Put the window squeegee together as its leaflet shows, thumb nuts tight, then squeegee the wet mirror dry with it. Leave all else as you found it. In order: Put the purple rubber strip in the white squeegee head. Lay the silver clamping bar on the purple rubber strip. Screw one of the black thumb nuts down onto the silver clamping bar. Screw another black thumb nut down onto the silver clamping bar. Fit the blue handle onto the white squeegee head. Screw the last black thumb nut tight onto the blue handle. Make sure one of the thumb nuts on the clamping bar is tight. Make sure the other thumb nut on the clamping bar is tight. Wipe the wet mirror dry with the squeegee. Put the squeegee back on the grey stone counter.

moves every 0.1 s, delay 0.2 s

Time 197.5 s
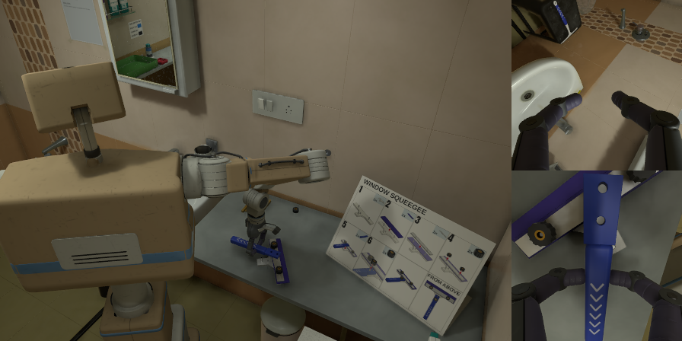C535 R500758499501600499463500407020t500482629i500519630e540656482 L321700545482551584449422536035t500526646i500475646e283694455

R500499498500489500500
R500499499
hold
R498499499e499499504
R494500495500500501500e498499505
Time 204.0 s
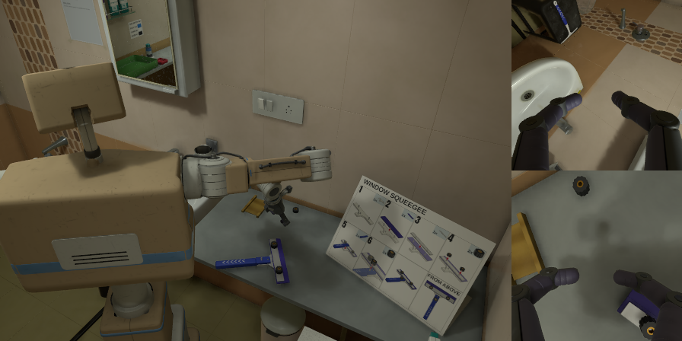C535 R522752536519592535563516424036t500473630i500526630e541653480 L321700545482551584449422536035t500526646i500475646e283694455

R522502533507488489500
R522503532507488488500
R522507530506488488500
R520511528506489487500
R516514523506490487500
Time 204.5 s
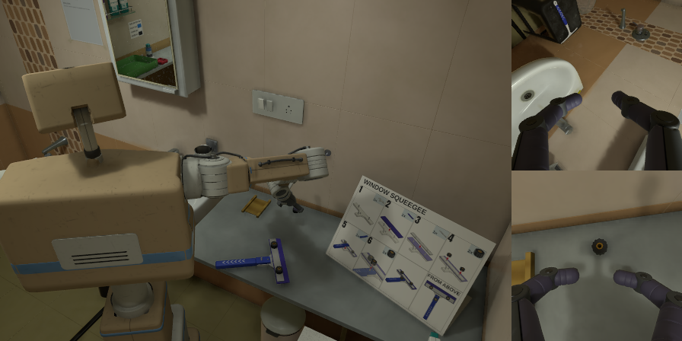C535 R535753555527582551581509442036t500473630i500526630e539655484 L321700545482551584449422536035t500526646i500475646e283694455

R508509512504494492500
R501502503
hold
hold
hold
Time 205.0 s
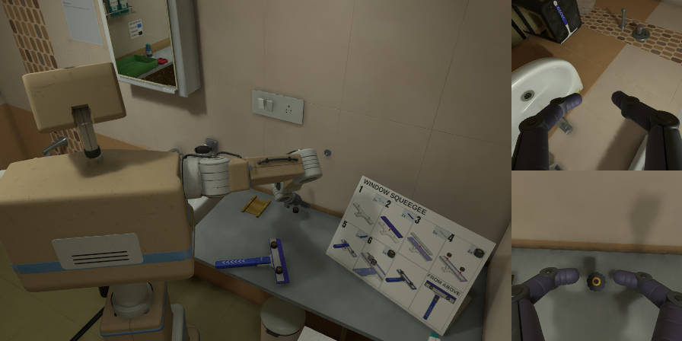C535 R542758564532574559588500452036t500473630i500526630e535661489 L321700545482551584449422536035t500526646i500475646e283694455

hold
hold
R498498498
hold
R499498499
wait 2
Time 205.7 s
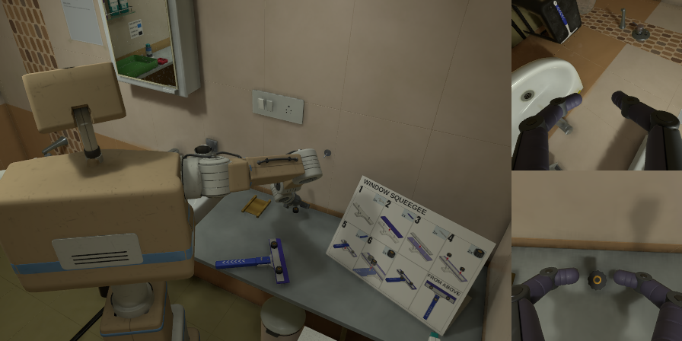C535 R541758564532574559588500452036t500473630i500526630e536661489 L321700545482551584449422536035t500526646i500475646e283694455

R499511499
R500522498
R500519498499499500500
R499510498
R499503499500500500500
hold
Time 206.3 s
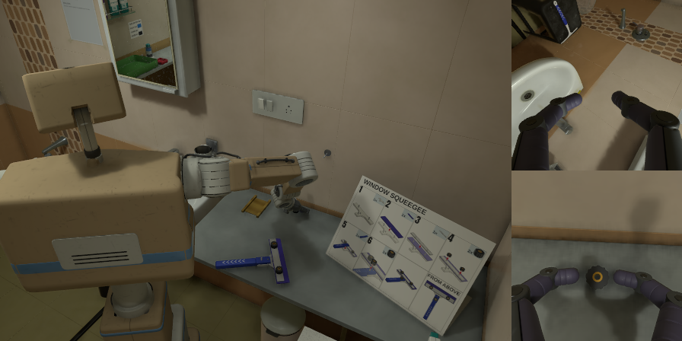C535 R541766564532575559588500453036t500473630i500526630e533665492 L321700545482551584449422536035t500526646i500475646e283694455

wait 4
R500497499
hold
hold
hold
Rt500505500i500495500
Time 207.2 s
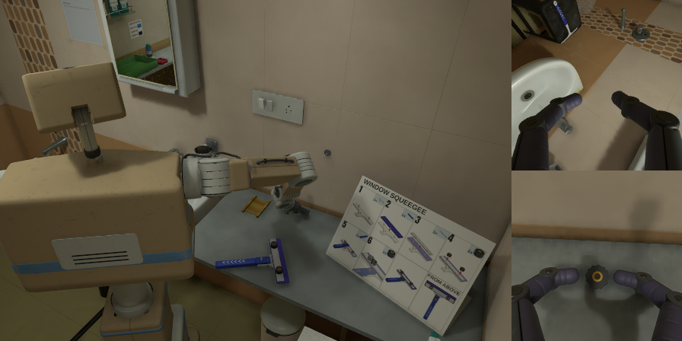C535 R541766564532575559588500453036t500473630i500526630e532666492 L321700545482551584449422536035t500526646i500474646e283694455

hold
Ri500495500
Rt500503500i500496500
hold
Rt500503500
Rt500501499i500495498
Rt500506496i500487493
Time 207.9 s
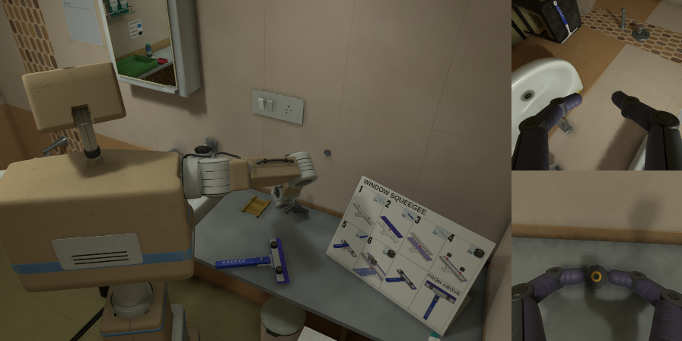C535 R541766564532575559588500453024t500479630i500520631e532666492 L321700545482551584449422536035t500526646i500475646e283694455

R498498496t500510494i500481489
R495498491t500508495i500486492
R493498486t500508496i500487495
R490498481t500505498i500491497
R489498479t500502500i500496500
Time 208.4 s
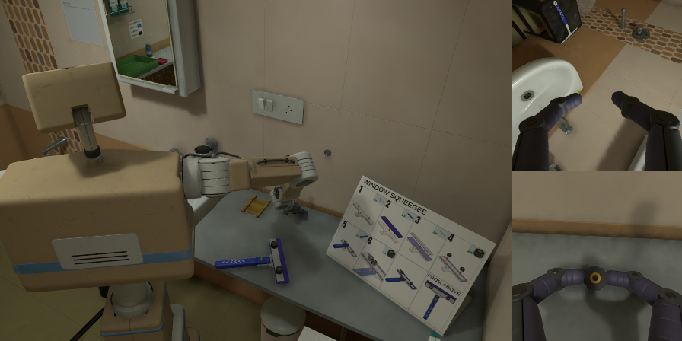C535 R540766562532575559588500453020t500480629i500517629e533666491 L321700545482551584449422536035t500526646i500475646e283694455

R488499478t500501500i500497500
R488499479t500501500i500498500
R488498479i500497499
R491498483
R496499492
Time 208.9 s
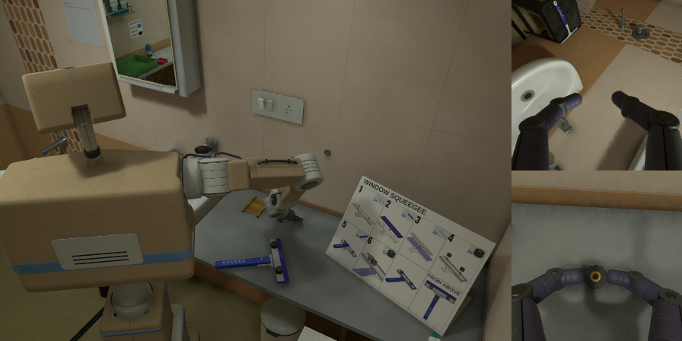C535 R534766550532575559588500453022t500479630i500518631e536665487 L321700545482551584449422536035t500526646i500474646e283694455

Ri500498499
Rt500501500
hold
Ri500499500
Rt500501500i500499500
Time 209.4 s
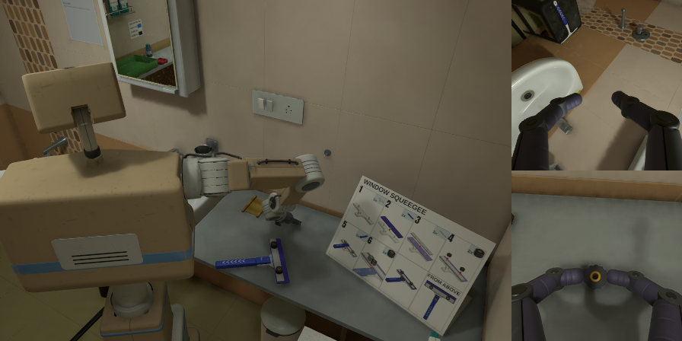C535 R532766547532575559588500453023t500478630i500518631e537664486 L321700545482551584449422536035t500526646i500475646e283694455

Rt500498500i500502500
Rt500496500i500504500
Rt500492501i500509500
Rt500496499i500507499
Rt500499499
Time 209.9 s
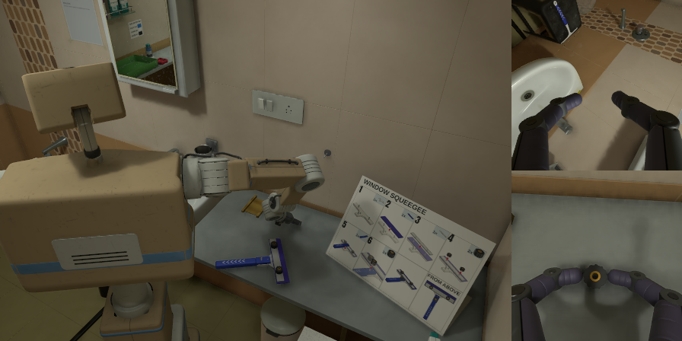C535 R532766547532575559588500453029t500476631i500521631e537664485 L321700545482551584449422536035t500526646i500475646e283694455

hold
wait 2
R500497499
R500494499
R499492499497499501500i500499500
R499492500491497503500
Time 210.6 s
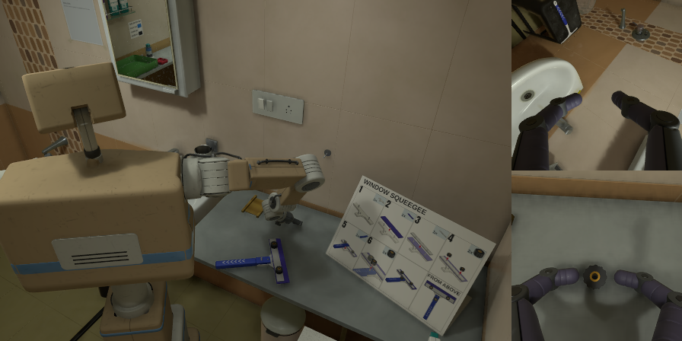C535 R533766547532575559588500453037t500473630i500527630e537664485 L321700545482551584449422536035t500526646i500475646e283694455

R500492500486496504500
R500491500484496505500
R501491500484496505500
R500492500485495505500
R499492499485495506500
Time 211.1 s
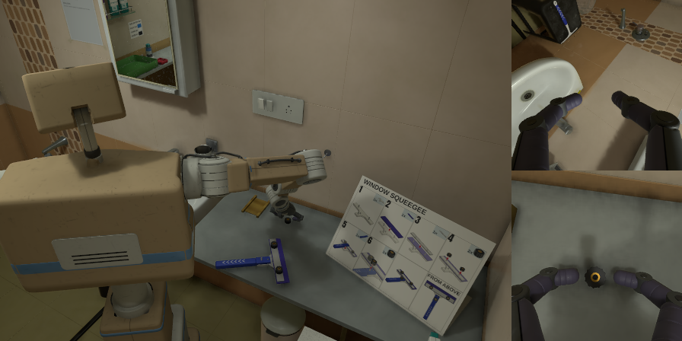C535 R532762547523587543591496459036t500473630i500526630e538659485 L321700545482551584449422536035t500526646i500475646e283694455

R499492499484495506500
R499492499485495506500
R498493498485495506500
R498496498485495506500
R498499498485495507500
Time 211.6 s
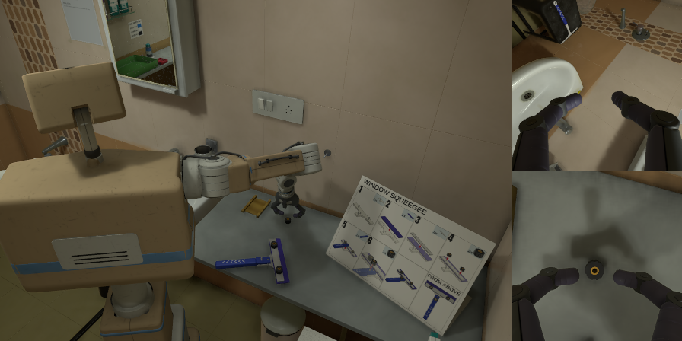C535 R532759547509598518595497469036t500473630i500526630e536656491 L321700545482551584449422536035t500526646i500475646e283694455

R498500498489496506500
R498499499495498502500
hold
hold
R499499499500500500500
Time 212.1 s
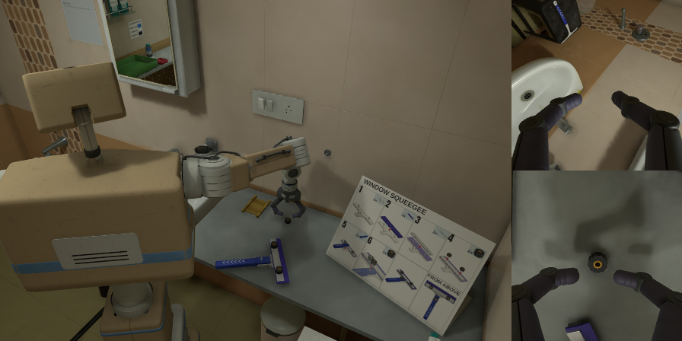C535 R531760546500600500597500476036t500473630i500526630e528657501 L321700545482551584449422536035t500526646i500475646e283694455

hold
hold
R500509499
R500518500
R500516500
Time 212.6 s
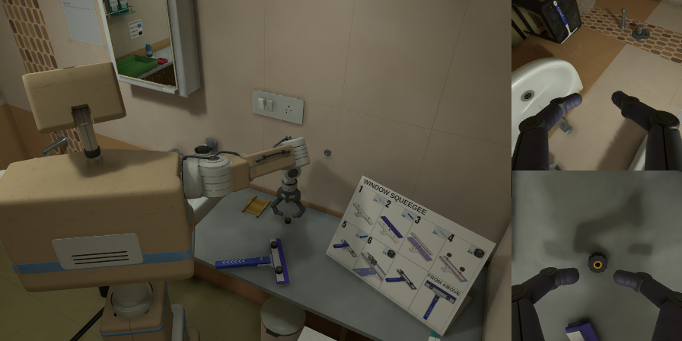C535 R531760546500600500597500476036t500473630i500526630e528657502 L321700545482551584449422536035t500526646i500475646e283694455

R499509499
hold
R499499498
hold
hold
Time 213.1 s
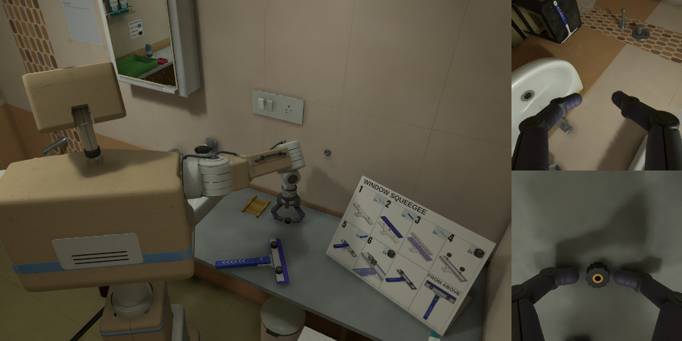C535 R531767546500600500597500476036t500473630i500526630e525662504 L321700545482551584449422536035t500526646i500475646e283694455

Rt500505500i500495500
hold
hold
Rt500503500i500495500
hold
Rt500502500
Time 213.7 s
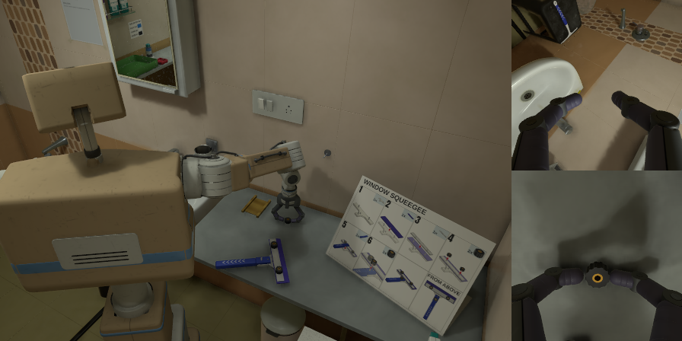C535 R531767546500600500597500476027t500478630i500521630e525662504 L321700545482551584449422536035t500526646i500475646e283694455

Ri500500501
Rt500504498i500491496
Rt500510494i500482490
Rt500511493i500480488
R499497499t500509495i500485491
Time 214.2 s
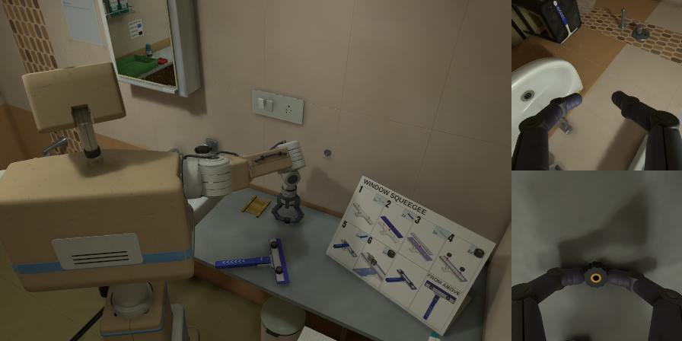C535 R531767546500600500597500476020t500480629i500517630e525662504 L321700545482551584449422536035t500526646i500475646e283694455

R499492498t500509496i500485493
R498487496t500507497i500488494
R496483491t500506498i500490496
R492480485500499500500t500505498i500492497
R488479476500494500500t500504499i500493498e518482481
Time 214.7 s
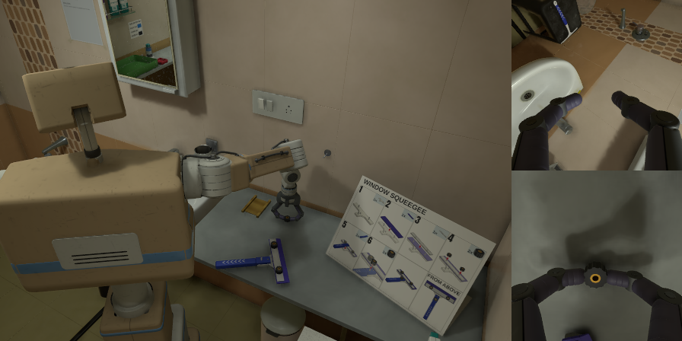C535 R531764545500600500597500476019t500481629i500516630e526660502 L321700545482551584449422536035t500526646i500475646e283694455

R484479468500489501500t500503499i500495498
R481482462500487501500t500502499i500496498
R480484459499486500500t500501499i500497498
R479488458499486500500i500497499
R478491458499486501500i500498499
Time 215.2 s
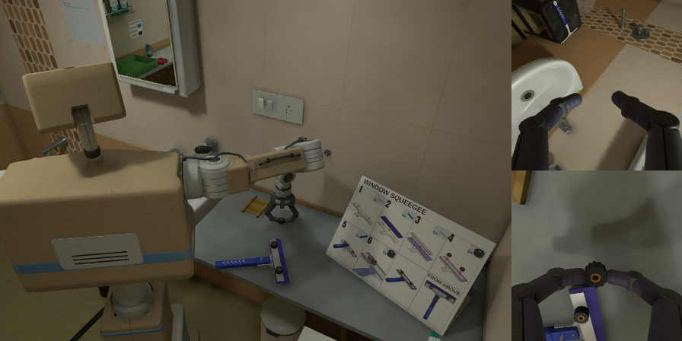C535 R523754529500600501600500493020t500480630i500517631e537652490 L321699545482551584449422536035t500526646i500475646e283694455

R478493457499486501500t500502499i500497499
R479496458500486500500t500503499i500496498
R479498457500486500500
R479501457499486501500i500495498
R480507461499486501500t500503499
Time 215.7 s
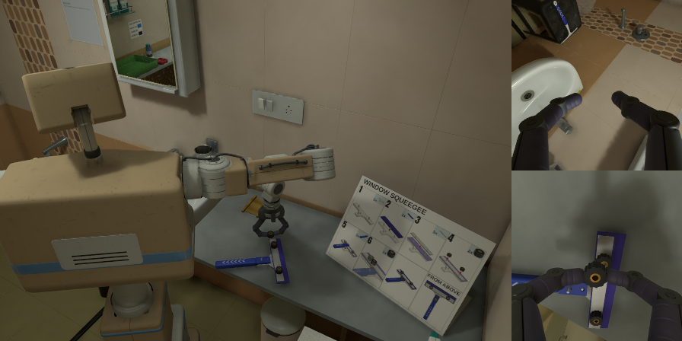C535 R512750507501600501598499519021t500480630i500517630e543650476 L321700545482551584449422536035t500526646i500475646e283694455

R484510468499487500500
R490507481500492500500
hold
hold
R500499499
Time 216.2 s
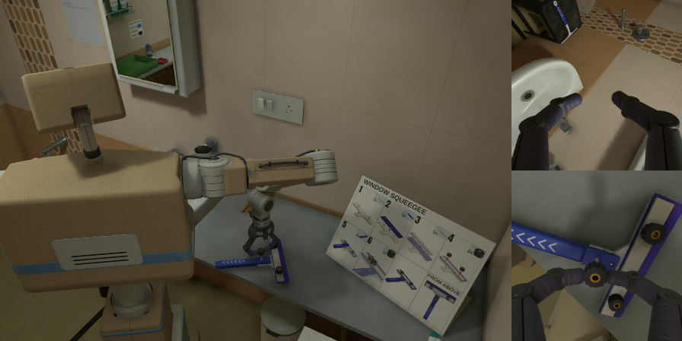C535 R504754491500600500592499539020t500480630i500517630e544651473 L321700545482551584449422536035t500526646i500475646e283694455

R500500499
R501506499
R502512500
R501511500
R500507499
